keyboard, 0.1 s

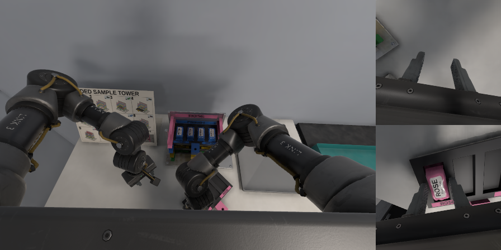R 36 743 87, 0 100 -1, 74 0 68, 40. L -176 659 180, 0 100 0, -74 0 -67, 51. Base. Head 1 56. Camera 772, 0 83 56, 100 0 0

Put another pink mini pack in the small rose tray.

R> r5
